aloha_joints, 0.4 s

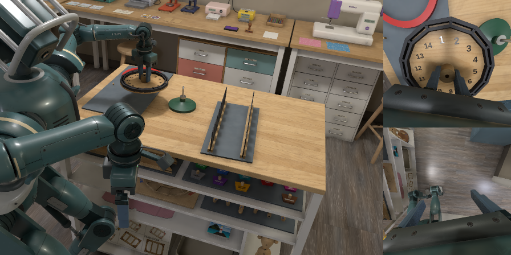R joints -7 119 26 116 -56 91 -145, 343 -337 254, 0 0 -100, 0 -100 0, 110. L joints 74 101 -67 104 -85 96 56, 315 533 132, 1 -1 -100, 79 -62 1, 31. Torso joints 313. Base. Camera 424 -905 835, 7 83 -55, 100 -3 7
[1.297, 1.755, -1.174, 1.816, -1.485, 1.674, 0.982, 0.28, -0.122, 2.084, 0.446, 2.025, -0.985, 1.593, -2.532, 1.00, 0.313, 0.000, 0.000, 0.000]

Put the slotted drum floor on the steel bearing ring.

[1.386, 1.322, -1.102, 1.405, -1.663, 1.836, 0.964, 0.01, -0.121, 2.080, 0.443, 2.029, -0.988, 1.591, -2.531, 1.00, 0.314, 0.000, 0.000, 0.000]
